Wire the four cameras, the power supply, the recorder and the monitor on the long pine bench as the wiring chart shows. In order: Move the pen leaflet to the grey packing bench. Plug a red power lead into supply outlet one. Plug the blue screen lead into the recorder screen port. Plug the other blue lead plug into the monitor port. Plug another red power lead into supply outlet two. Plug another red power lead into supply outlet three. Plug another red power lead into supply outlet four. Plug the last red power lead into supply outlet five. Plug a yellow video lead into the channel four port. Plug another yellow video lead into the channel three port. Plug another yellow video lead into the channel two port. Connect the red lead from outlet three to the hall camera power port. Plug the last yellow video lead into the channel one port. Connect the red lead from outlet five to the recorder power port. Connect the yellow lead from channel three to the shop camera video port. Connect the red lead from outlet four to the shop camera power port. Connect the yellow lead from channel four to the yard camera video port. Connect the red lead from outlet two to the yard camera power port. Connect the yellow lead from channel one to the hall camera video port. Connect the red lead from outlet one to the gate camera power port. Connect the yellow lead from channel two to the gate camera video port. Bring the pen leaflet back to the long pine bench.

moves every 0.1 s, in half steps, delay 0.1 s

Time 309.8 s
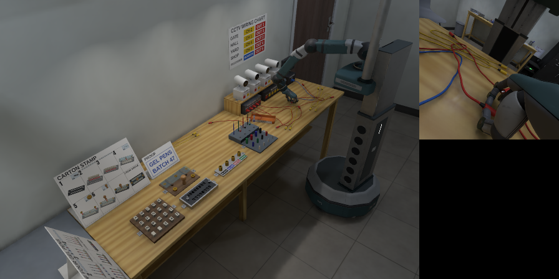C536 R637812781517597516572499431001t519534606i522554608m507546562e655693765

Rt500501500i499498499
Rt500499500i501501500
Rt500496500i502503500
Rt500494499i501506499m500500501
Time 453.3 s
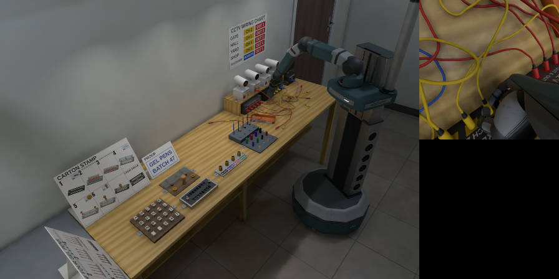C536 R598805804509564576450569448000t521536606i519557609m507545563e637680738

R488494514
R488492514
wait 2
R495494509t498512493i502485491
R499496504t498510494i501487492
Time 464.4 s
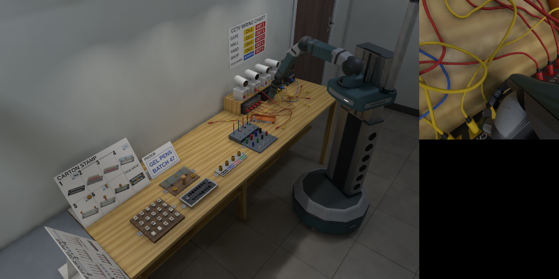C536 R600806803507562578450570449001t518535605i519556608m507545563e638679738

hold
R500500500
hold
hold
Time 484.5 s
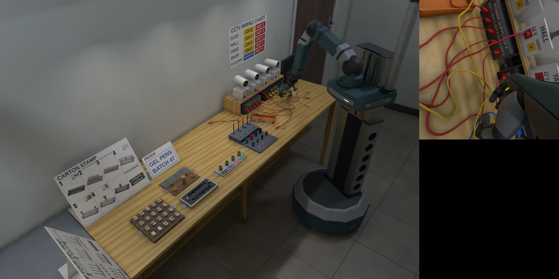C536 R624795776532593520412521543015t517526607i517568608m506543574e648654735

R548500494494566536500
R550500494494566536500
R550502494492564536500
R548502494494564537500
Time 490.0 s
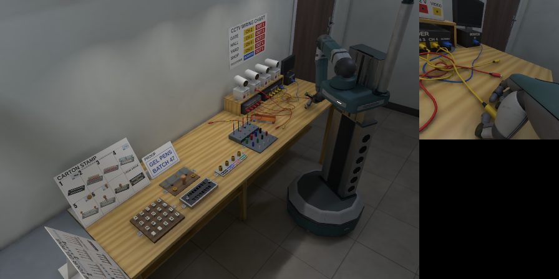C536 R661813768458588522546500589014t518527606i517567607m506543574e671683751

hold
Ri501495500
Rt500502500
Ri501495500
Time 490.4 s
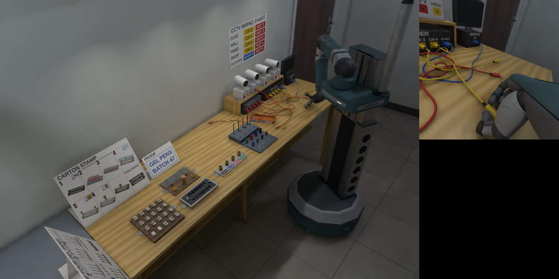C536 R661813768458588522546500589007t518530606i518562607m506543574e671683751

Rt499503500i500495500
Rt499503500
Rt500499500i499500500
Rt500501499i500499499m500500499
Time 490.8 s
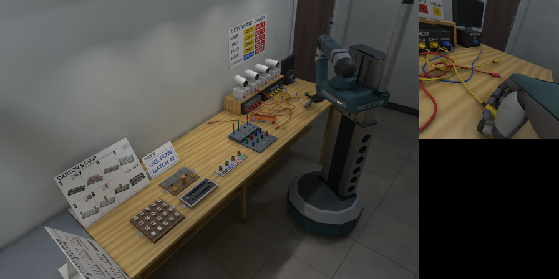C536 R661813768458588522546500589003t518532606i518558608m506543574e671683751

Rt501503498i501497497m500500497
Rt500505498i501496498
Rt500504499i501496499m500500497
R500500500t500501500i500498500m500500497
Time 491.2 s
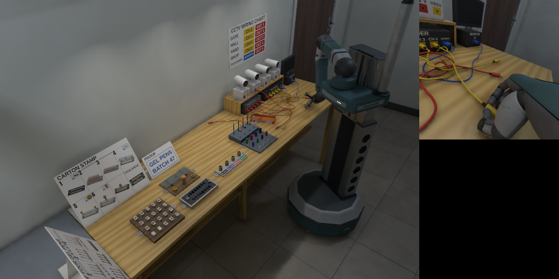C536 R661813768458588522546500589002t518534605i519558607m506543571e671683751

Rm500500497
Rm500500497
Rm500500497
R500500500500498498500t500502499i501497499
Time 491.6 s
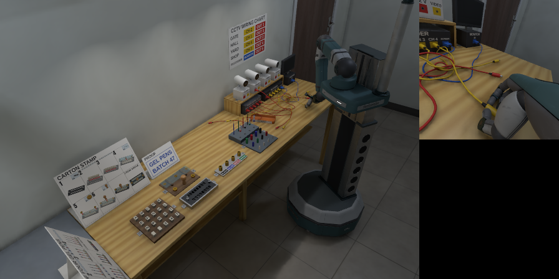C536 R661813768458588522546500589002t518534606i518558607m506543567e671683751

R500500500498490490500t500503499i501496499m500501498
R498500502497480480500t500502499m500501498
R498500502497466468500t499500500i500498499
R498500502495456460500m500500501
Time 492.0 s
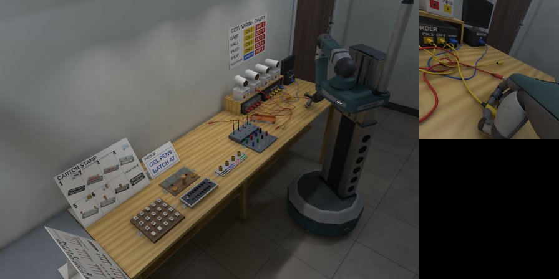C536 R661813768465592517536497593002t518534606i519557608m506544565e670681751

R498500500495454458500
R498500500495452460500t499501499i500497498m500500501
R496500501495450460500i500498499
R496500503496452462500
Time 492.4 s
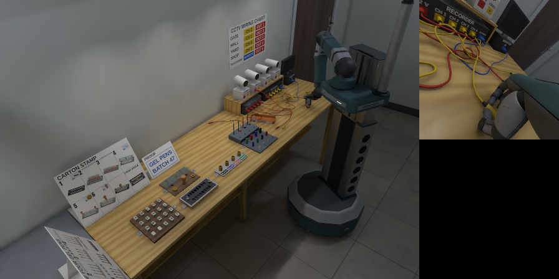C536 R662813768492599506500494600002t518534606i519557607m506544566e669676750

R498500502495460470500m500500501
R498500500496472478500
R498500500498484490500
hold
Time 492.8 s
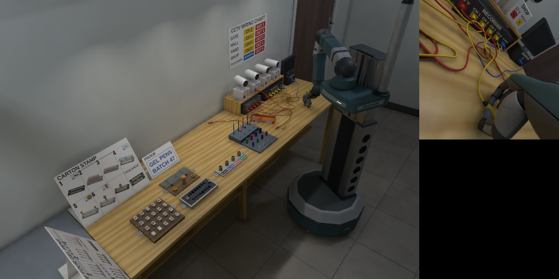C536 R662813768511599504473499596002t518534605i518558607m506544566e667673749

R500500500500500500500
hold
Rt500501500i500497499
Rt500503499i501495498
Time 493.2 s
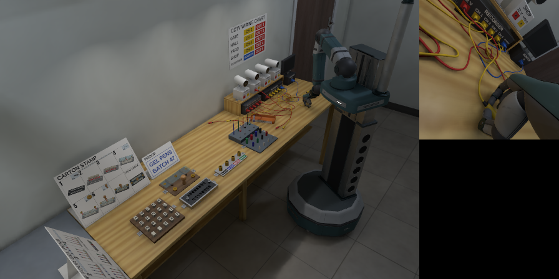C536 R662813768511599504472499596002t518534605i518558607m506544566e667673749

R500498500t500505498i501494497m500500498
R500484502500498498500i501494497
R501462506499496496500t500506498i501493497m500500497
R503438518500486490500t501506498m500501498
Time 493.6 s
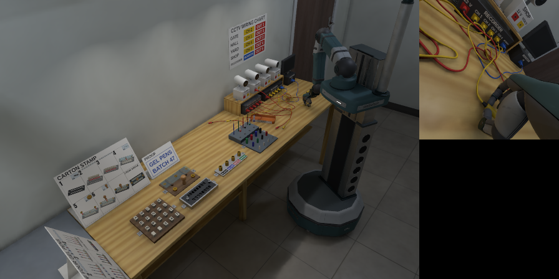C536 R662810768512599504471500596001t518534606i519557607m507544565e667671749

R507426531499476480500
R510432545497466472500
R511444555497458468500
R510458559496454466500
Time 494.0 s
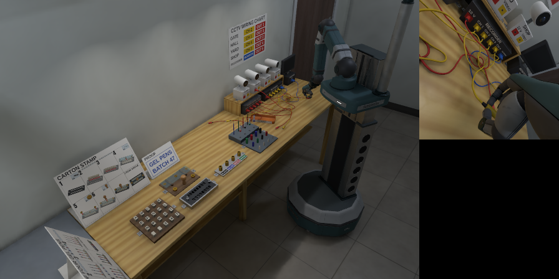C536 R665794778529595508449509586001t518534606i519556607m507545563e668653742

R508468561496450464500t501507497i501493497
R504472560498448464500t501509496i502492496
R499474557498448466500t501511495i502490495
R493474554496446466500t501512494i502489494
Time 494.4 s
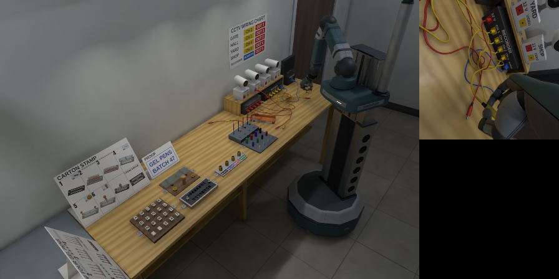C536 R666788790546586520427524564001t518534606i519556607m507545563e668650740

R486476551497444468500t502513493i502488493
R480478548499444468500t503515492i503487492
R475480545499442470500i503487491
R469482542497442470500t502515492i503485491
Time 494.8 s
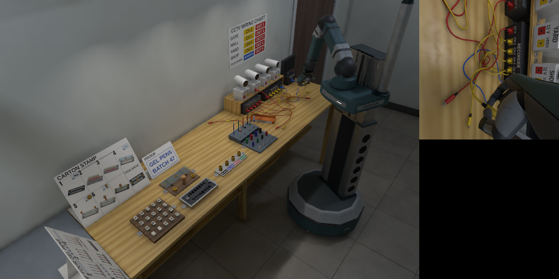C536 R663783801553574540416545529000t518535606i519556608m507545563e666649739

R464482541497442472500
R460482539499442472500
R456484538500442474500
R450486541500444476500
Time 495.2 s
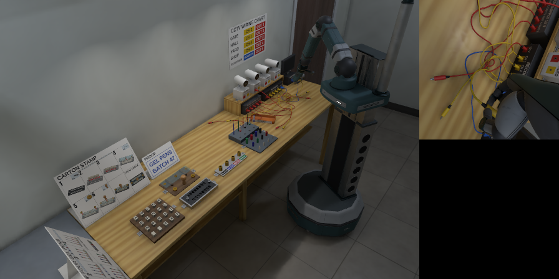C536 R654778812544563564425565488000t517535606i519556608m507545563e661650739

R446490543500444478500
R437496545501448480500
R429502548501456484500
R429508550500466490500
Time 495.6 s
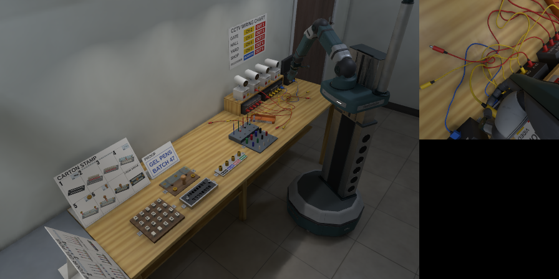C536 R641777821528558577443574465000t517535606i519556608m507545563e657654740

R435512547501478494500
R451510537502488498500
R469506523500494500500
R486502511500498500500t503513493i502487491m500500499
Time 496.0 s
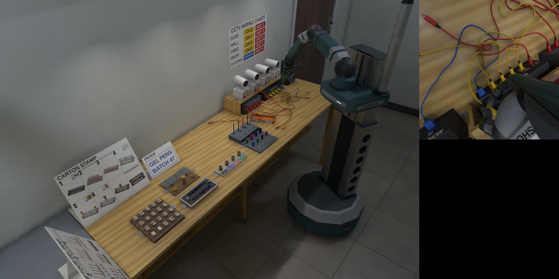C536 R629779831519557580453577457000t517535606i519556608m507545563e650665743

Rt502509496i501491494
Rt502507497i501493496
hold
Rt502507497
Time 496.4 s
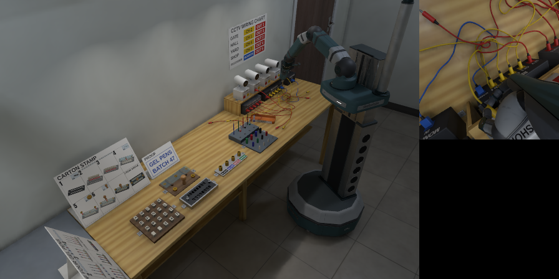C536 R628779831519557580453577457000t518535606i519556608m507545562e650665743

hold
R498502500496504501500
R495504505488510500500
R491508510480516499500
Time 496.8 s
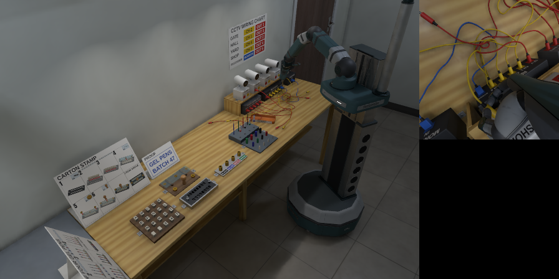C536 R628780831520559579451576456001t518535606i519556608m507545562e650666743

R490510512473522498500
R489510510477520498500
R493506505486514498500
R496502503492508499500
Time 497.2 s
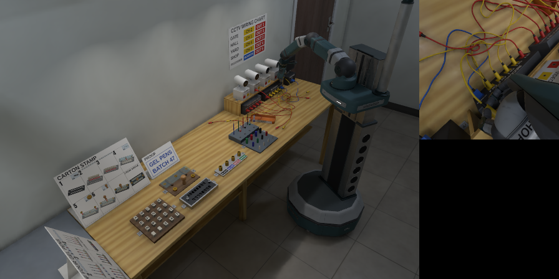C536 R626782833531570564446568451001t518535606i519556608m507545562e649676745

hold
R500500500500502500500
hold
R500500500500500500500
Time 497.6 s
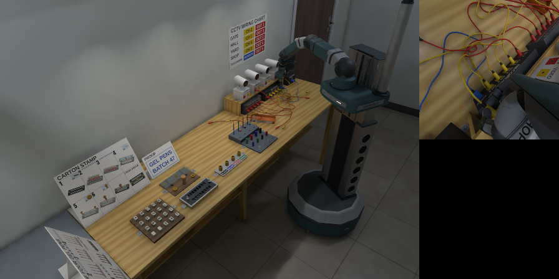C536 R626782833533572561444567451001t518535606i519556608m507545562e648680746

hold
hold
hold
R496500503
R491500506
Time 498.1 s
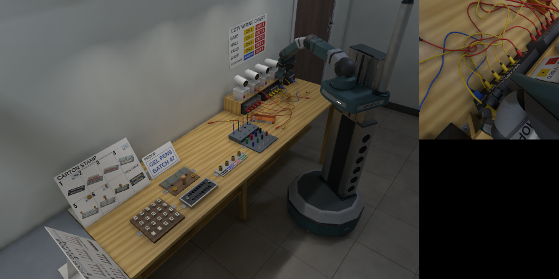C536 R626782833533572561444567451001t518535606i519556608m507545562e648680746

R489500508500498500500
R491500508
hold
hold
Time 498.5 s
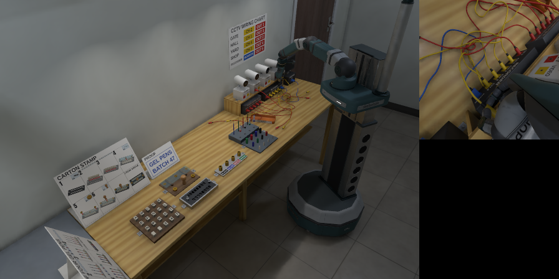C536 R624782835532572562445567451001t519535606i519556608m507545562e648683746

Ri501491495
Ri501492495
R498500500t501508496i501491494
Rt501506498i501493496
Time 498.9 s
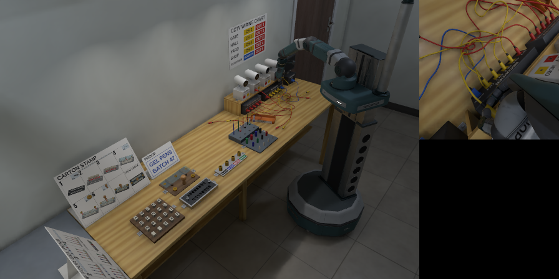C536 R624782835532572562445567451001t519535606i519556608m507545562e648683746

R498496500506494501500
R498492498514486502500t500504499i501495497
R497488494518482501500
R497488494518482501500t500505498
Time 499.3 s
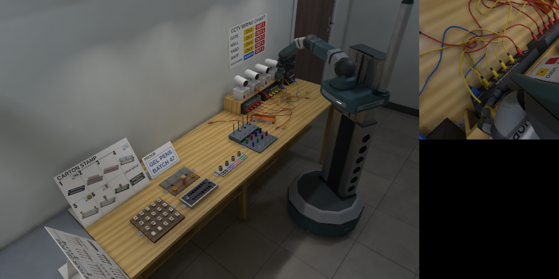C536 R623781835527568569448570452001t520534607i519556608m507545562e648676745

R497488496518482501500
R497488496520484501500t500506497i501494496
R497490496514488500500i501493496
Rt500507497
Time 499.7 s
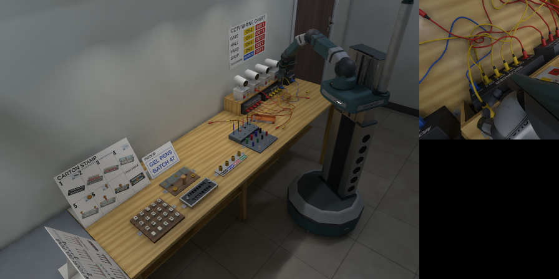C536 R623779834518558579452576455002t520534607i518557608m507545562e648669743

R500500502500500500500
R500500502
hold
hold
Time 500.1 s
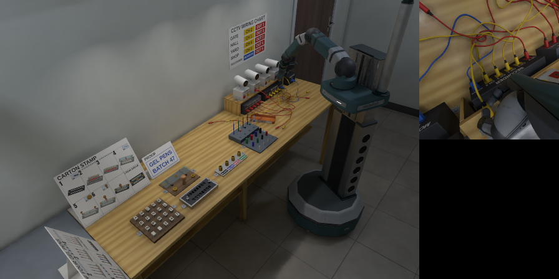C536 R623779834517556581454577456002t519534607i518557608m507545562e648668743

R496498503t500508496i502491495m500500501
R493496505t500513493i503486492m500500502
R489496508t501517490i504483489m500500501
R489496510i504483488
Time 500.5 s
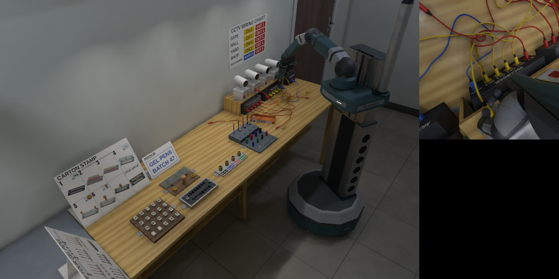C536 R622778834517557581454577456002t519534607i519557608m507545563e648669743

R491498510500498500500t501518490
R491496510m500500499
R489494510
R490494512
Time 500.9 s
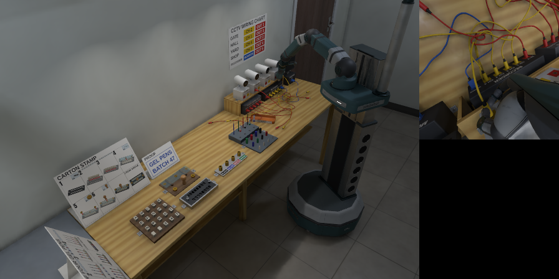C536 R621779835516557581454577455001t520534607i518557608m507545563e647670743

hold
R494494511
R494494511
R494494511
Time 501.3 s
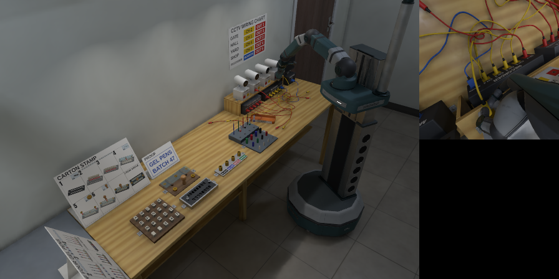C536 R620778835516557580454577455001t522535607i518557608m507545563e647670743

R494494511
R492494512t497517489i504483489
hold
hold
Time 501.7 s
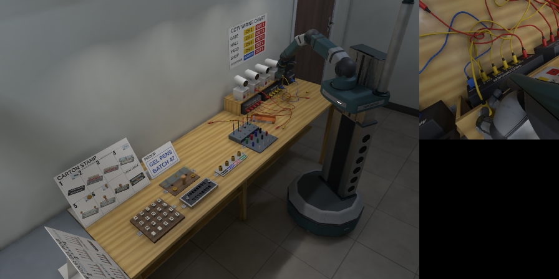C536 R620778835516557580454577455001t522535607i518557608m507545563e647671743

R497496507t497515491i503486492
R503496504t497512493i503488494
R502498502t497511494i502489494
R502498502t497509494i502490494
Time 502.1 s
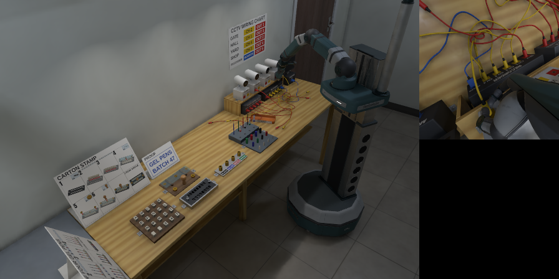C536 R620778835516557581454577455001t521535607i518557609m507545563e647670743

R502498502t497508495i502491495
hold
R502500502t498508496
Rt499507496i502492495
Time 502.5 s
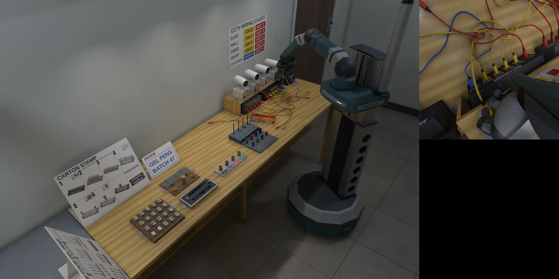C536 R620778835516557581454577455002t520535607i519557609m507545563e647670743

Ri501492495
Rt500505497i501494496
Rt499503498i500496497m500500501
Rt500504498i501495497m500500502
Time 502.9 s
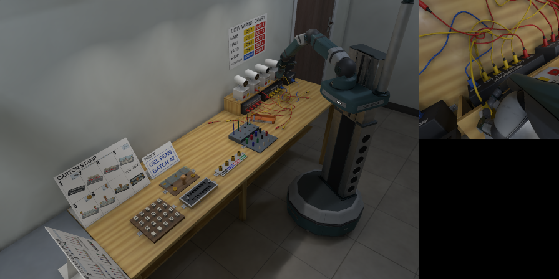C536 R621778836516557581454577455002t519534606i519557609m507545563e647670743

R504498497500502500500t500503499m500499502
R507498493i501495498m500499502
R511500490
R511500490t501504498i501495497
R509498490i501494497
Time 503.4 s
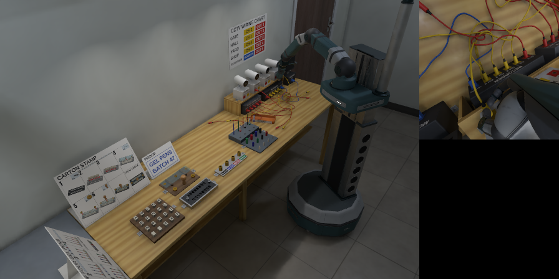C536 R622778835516557581454577456001t518535607i519557609m507544565e648668743

R509500492t502505498i501493496m500501499
R505500495m500501498
Rt502506497
hold
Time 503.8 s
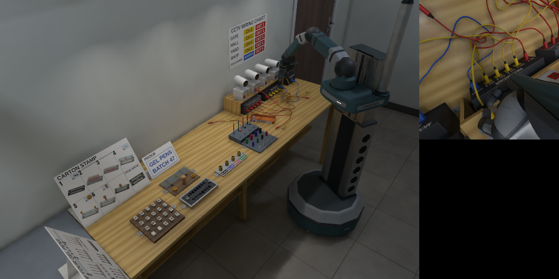C536 R623778833517557581454577456001t519535607i518557608m507545564e648667743

Rm500500499
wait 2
Rt501504498i501496497
Rt500501500i500499500
Rt500498500i500502500
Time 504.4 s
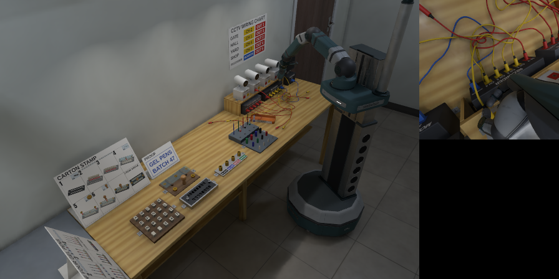C536 R623778833517557581454577456001t519535607i518557608m507545563e648667743

Rt500496501i499504500
Rt500493501i499509500m500500502
R498500498t499495501m500499505
Rt499497499i500505499m500500506
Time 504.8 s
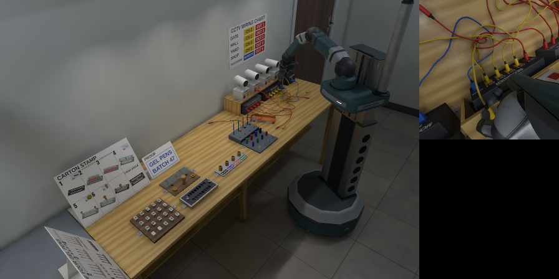C536 R623778833517557581454577456009t519530608i518563608m507545564e648667743

Ri500501499m500500506
Rt499500499m500500506
hold
Rm500499503
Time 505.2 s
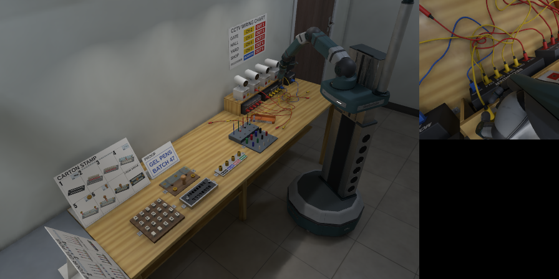C536 R623778833517557581454577456011t518529606i518565608m507544572e648667743

Rm500499502
R500500502
R499502504
R497504509
R498504511
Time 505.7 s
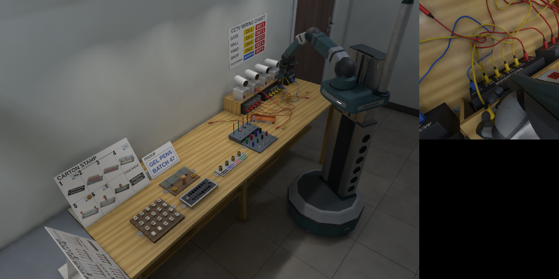C536 R623778834517557581454577456011t517529606i518565608m507543574e648667743

R499504508
R501502504
hold
hold
Rt500502500i500498500
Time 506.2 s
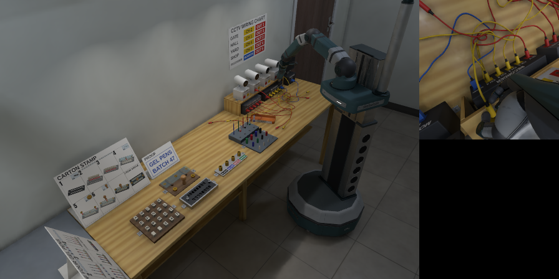C536 R623779835517557581454577456010t517529606i518565608m507543574e648670744

Rt500505500i500495500
hold
Ri500495500
Ri500495500
Rt500501500i500495500
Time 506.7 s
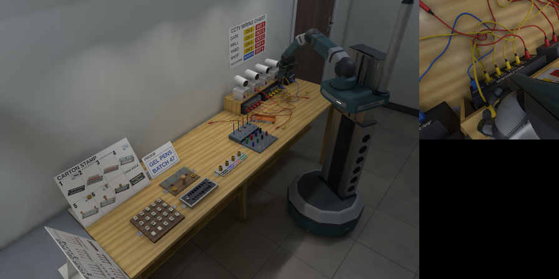C536 R623779835517557581454577456003t517533607i518560608m507543574e648669744

Rt500497500i500499500
Rt500500499i500499499m500500499
Rt501503497i501497497m500500497
Ri501496497
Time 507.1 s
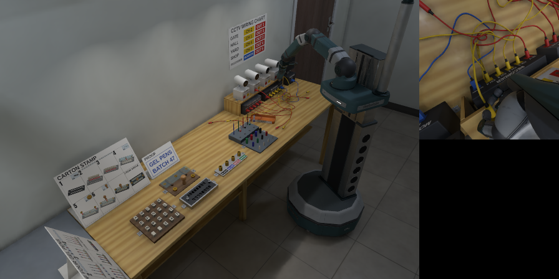C536 R623779835517557581454577456003t517533606i518558608m507543574e648669743

Rm500500497
Rt500504499i501495498m500500497
Rm500500497
Ri501494498m500500497
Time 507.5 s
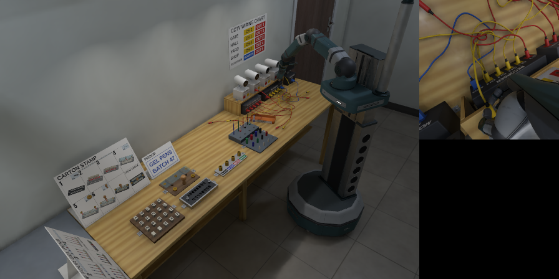C536 R623779835517557581454577456001t518535605i519558607m507543570e648670744

Rm500500497
Rt501505498i501494497m500500497
R496498503t501510495i502489494
R495498505t502516492i503485491m500501498
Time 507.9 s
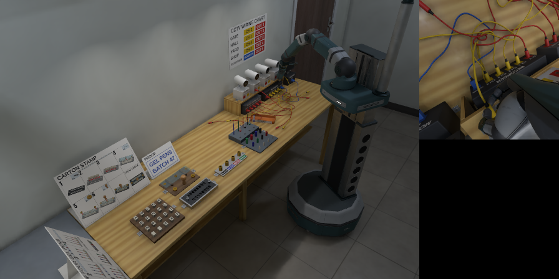C536 R623779835517557581454577456001t518535606i519557608m507543566e648670744

R493496507i503484490m500501498
R489496510
R488496510m500501498
R489494508
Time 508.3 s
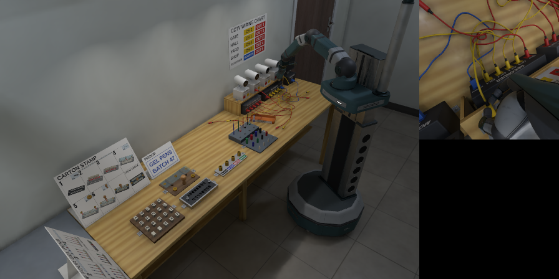C536 R622779836517557580454577455000t518536605i518557608m507544564e648671744

R489492508
R490492510
hold
R490492510
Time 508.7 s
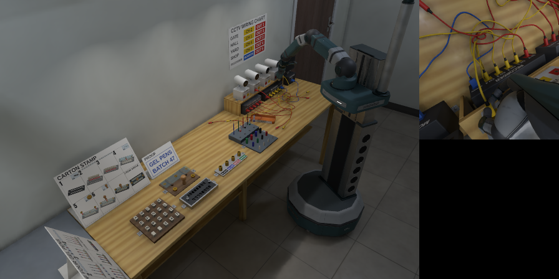C536 R622779836517557580454577455000t519536605i518557608m507545563e648671744

hold
hold
R496494503
R500496500
